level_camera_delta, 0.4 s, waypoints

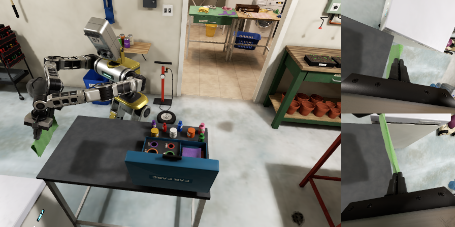R -658 808 889, -34 92 -20, -94 -34 1, 2. L -657 810 734, -34 92 -21, -94 -34 1, 2. Base. Camera 1040, 2 65 76, 100 -4 0

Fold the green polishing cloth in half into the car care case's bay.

R500500500500500500498 L500500500500500500503 B496500491
